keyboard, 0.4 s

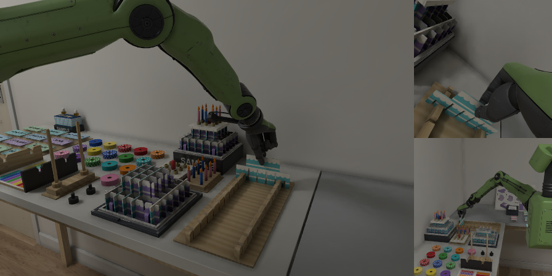R 154 292 750, 21 98 1, 51 -12 85, 0, tips 15 40 125, 17 55 126, 6 43 74, -10 40 65. Base. Camera 367, 0 29 96, 100 0 0

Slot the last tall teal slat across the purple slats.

> thumb 1 7 -1 index 0 -3 -2 middle 0 0 -4 ring 0 0 -4
